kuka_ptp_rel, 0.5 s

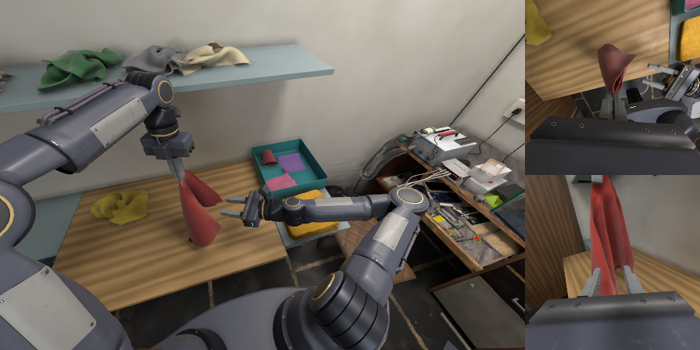R joints 58 72 70 132 10 -11 75, 430 -8 1027, 47 86 -18, 88 -48 0, 41. L joints -16 32 15 69 -23 98 11, 472 101 1177, -13 5 -99, -35 -94 0, 2. Torso joints 558. Base. Camera 50 -23 1571, 65 -19 -73, -28 -96 0

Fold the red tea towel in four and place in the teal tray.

; hold
